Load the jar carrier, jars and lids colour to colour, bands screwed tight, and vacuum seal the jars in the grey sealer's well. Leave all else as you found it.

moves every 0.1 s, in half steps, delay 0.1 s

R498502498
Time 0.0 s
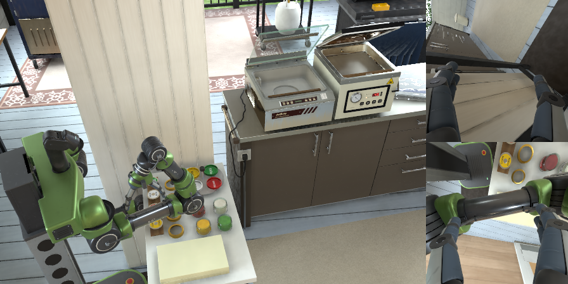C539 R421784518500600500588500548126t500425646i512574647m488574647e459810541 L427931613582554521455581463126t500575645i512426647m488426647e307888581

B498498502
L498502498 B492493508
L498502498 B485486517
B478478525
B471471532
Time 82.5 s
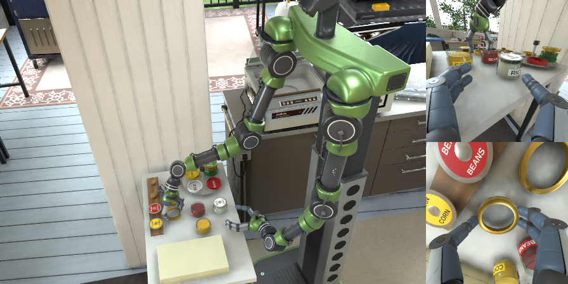C539 R436860568500600500557500582063t500460645i512540646m488541646e526778603 L506858559410501543543500590087t500553646i512449647m488449647e590783507

R544414505500470500500
R575426510500446498500
R601450512500428498500
R613472513500418498500
R617484515500414498500
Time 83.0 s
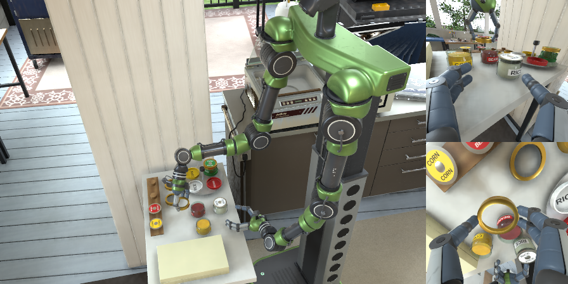C539 R450844570500600500526500596063t500460645i512540646m488541646e537781606 L507858559410501543543500590087t500553646i512449647m488449647e590783507

R617490515500412498500
R619490513498412498500
R619492513498412498500
R619492513500414498500
R615492513500416498500
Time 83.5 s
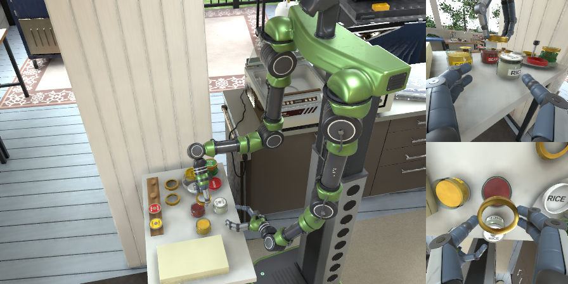C539 R476841573499600500461500592063t500460645i512540646m488541646e552783609 L506858559410501543543500590087t500553646i512449647m488449647e590783507

R597500510500430498500
R564514506500454498500
R532522502500476498500
R514518501500490498500
R506512502
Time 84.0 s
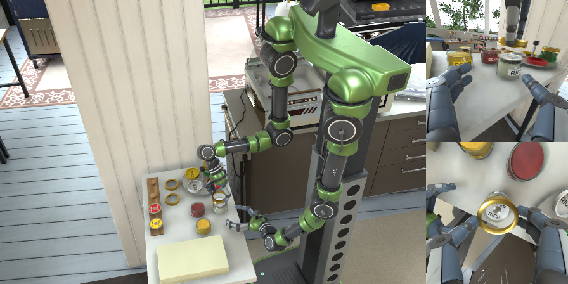C539 R492842575500600500428500569063t500460645i512540646m488541646e561783612 L507858559410501543543500590087t500553646i512449647m488449647e590783507

hold
hold
hold
hold
hold
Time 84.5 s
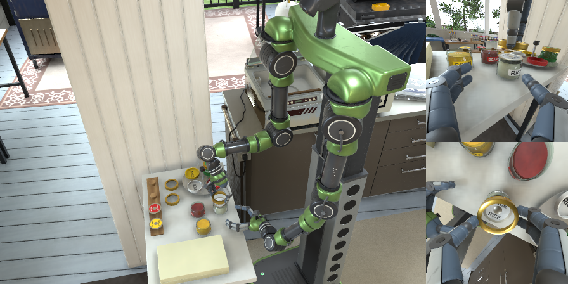C539 R492843575500600500427501569063t500460645i512540646m488541646e562783612 L506858559410501543543500590087t500553646i512449647m488449647e590783507

R502510500500492500500
R502520498500484500500
R502532498500478500500
R502538500502478502500
R502538500502484502500
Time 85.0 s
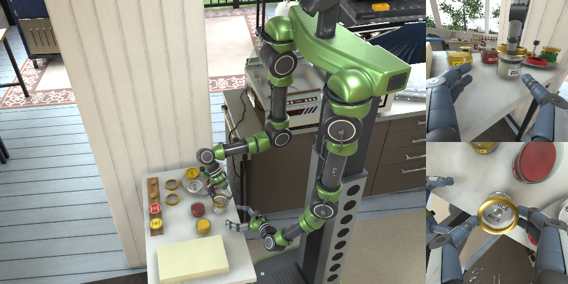C539 R492847575501600500421501561063t500460645i512540646m488541646e560783611 L506858559410501543543500590087t500553646i512449647m488449647e590783507

R502530500500496502500
R500520500500528500500
R502512500500564500500
R502508500500598500500
R502508500498622502500
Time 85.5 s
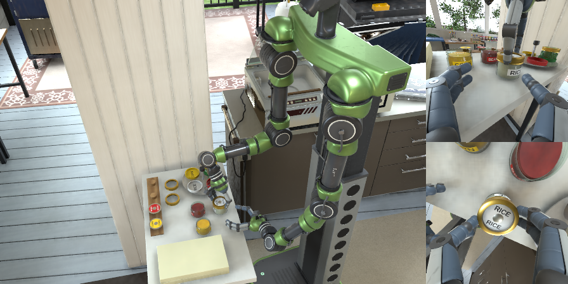C539 R492851575500600501434499575063t500461645i512540646m488541646e561783612 L507858559410501543543500590087t500553646i512449647m488449647e590783507

R502508502498634502500
R502508502498638502500
R502508502498636500500
R502508500500632502500
R502508500500620502500
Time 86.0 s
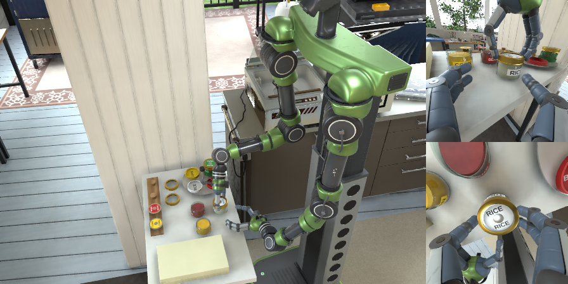C539 R491851575501600501528499596063t500461645i512540646m488541646e575781616 L507858559410501543543500590087t500553646i512449647m488449647e590783507

R502508500498604502500
R502508500498570504500
R500508498500536502500
R502506498500514502500
hold
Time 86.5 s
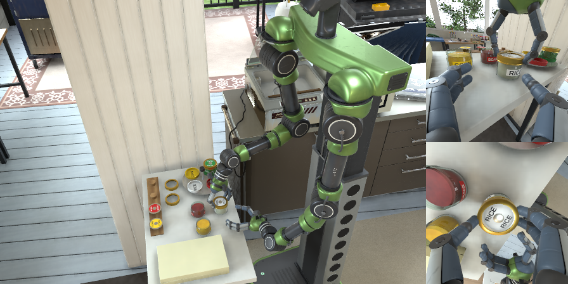C539 R491852575500600500577500564063t500461645i512540646m488541646e581779622 L507858559410501543543500590087t500553646i512449647m488449647e590783507

hold
hold
R500502500500500500500
hold
hold
hold
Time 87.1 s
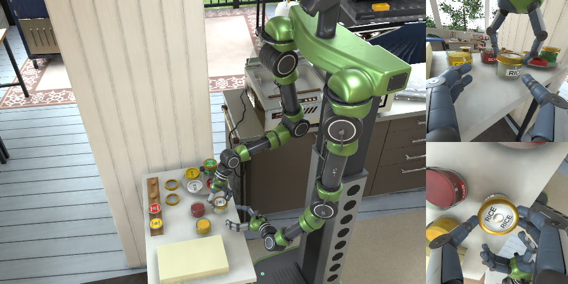C539 R491851575500600500577500563063t500461645i512540646m488541646e581779622 L507858559410501543543500590087t500553646i512449647m488449647e590783507

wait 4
Rt500523496i500480497m500479497
R502504500t500508499i500493499m500493499
R502506500t500499500i500501500m500501500
Rt500498500i500502500m500502500
Rt500497500i500503500m500503500
Rt500496500i500504500m500504500
Rt500493500i500506500m500506500
Ri500504500m500503500
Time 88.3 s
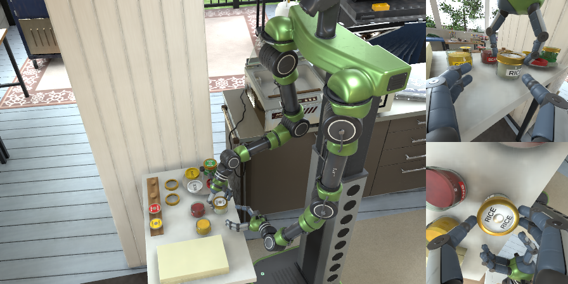C539 R491852575500600500577500563072t500456645i512545646m488545646e581779622 L506858559410501543543500590087t500553646i512449647m488449647e590783507

hold
hold
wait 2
R502502500500494500500
R502502500500470500500t500500501
R502502500500438500500
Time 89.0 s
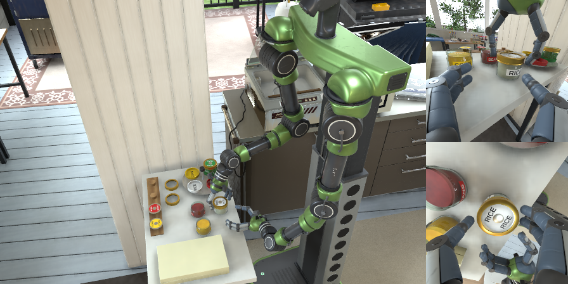C539 R491852575500600500576500565080t500451645i512548646m488548646e581779622 L506858559410501543543500590087t500553646i512449647m488449647e590783507

R502502500500408500500
R500500498500388500500
R500500498500374500500
R500500498500366500500
R502500500498362500500
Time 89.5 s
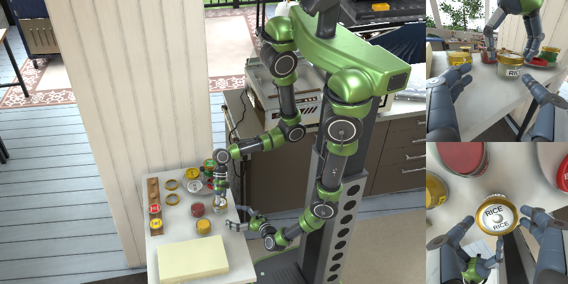C539 R492852575500600501509499600080t500451646i512548646m488548646e576781616 L507858559410501543543500590087t500553646i512449647m488449647e590783507

R502502500500362498500
R502502500500374498500
R502500500500392498500
R502500500500428498500
R502500500502464498500
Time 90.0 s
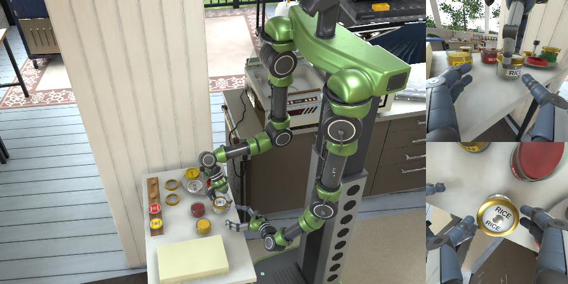C539 R492852575499600499424500565080t500451646i512548646m488548646e561783612 L506858559410501543543500590087t500553646i512449647m488449647e590783507

hold
R502502502
R502502502500500500500
hold
hold
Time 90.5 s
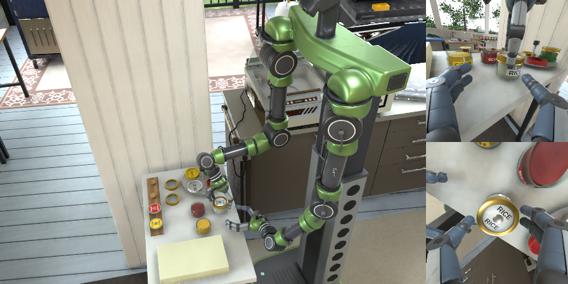C539 R492852575500600500418500557080t500451646i512548646m488548646e558783611 L507858559410501543543500590087t500553646i512449647m488449647e590783507

R502500502
R500498502
R500496504
R502498502
hold
hold
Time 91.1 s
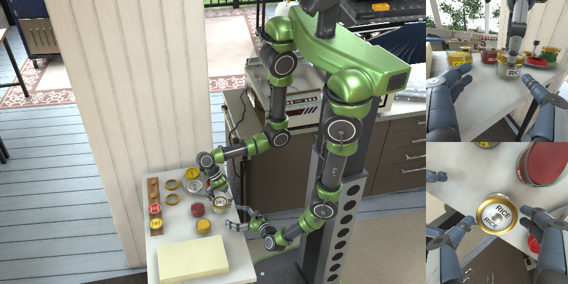C539 R492851575500600500418500557080t500451646i512548646m488548646e559783611 L506858559410501543543500590087t500553646i512449647m488449647e590783507

hold
Rt500504500i500494500m500494500
hold
Rt500504499
Rt500505499i500495500m500495500
Rt500505500i500495500m500495500
Rt500506500i500499500m500495500
Rt500504500i500497500m500497500
Rt500516498i500488499m500489499
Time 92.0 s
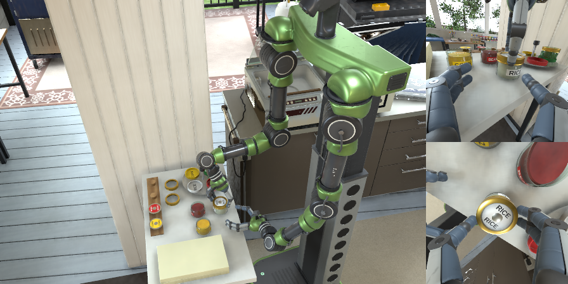C539 R492851575500600500418500557067t500457645i512542646m488541646e559783611 L506858559410501543543500590087t500553646i512449647m488449647e590783507

Rt500528494i500479497m500480497
Rt500532492i500475496m500475496
R502502500t500532492i500473495m500473495
R500506500t500531492
R500510500500512500500
R500512500500540500500
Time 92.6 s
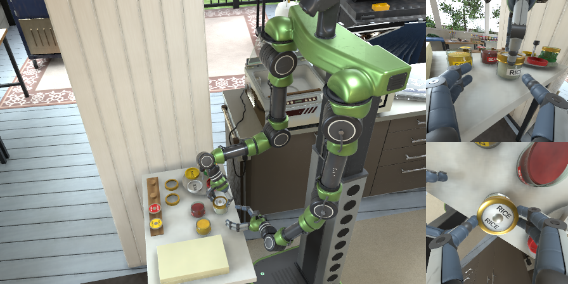C539 R492851575500600500418500557063t500460645i512540646m488540646e559783611 L506858559410501543543500590087t500553646i512449647m488449647e590783507

R500512502500574500500
R502512502500606500500
R502512504498626500500
R502512504498638500500
R502512504496638500500
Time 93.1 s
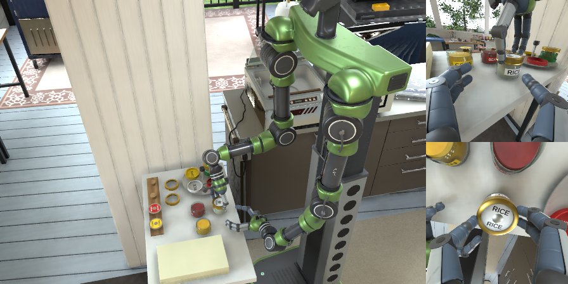C539 R491852575499600501462499593062t500460645i512540646m488540646e567782613 L507858558410501543543500590087t500553646i512449647m488449647e590783507

R504512502496636500500
R504512502496628500500
R504512502498616502500
R502512502496596502500
R502510500496560502500
